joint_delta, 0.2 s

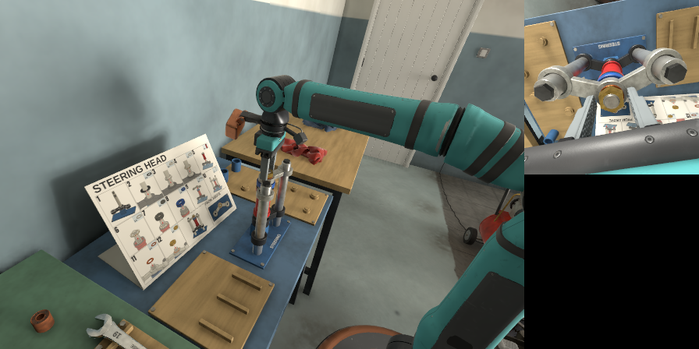R joints -11 -5 99 0 86 -17, 593 105 248, 0 -1 -100, -48 88 0, 46. Camera 124 575 642, 61 -59 -52, -64 -76 11

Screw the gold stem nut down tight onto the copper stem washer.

R502500499503500118500
